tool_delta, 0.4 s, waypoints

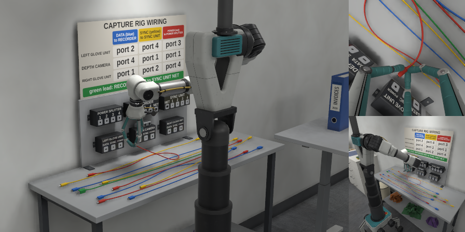R -178 750 2290, -8 98 20, -53 13 -84, 5, tips 0 -13 197, 4 6 195, -5 5 196. Base. Camera 843, 0 26 97, 100 -1 0

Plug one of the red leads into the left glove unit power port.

R470517514500499499504t500518493i485488492m517487491 B500500500
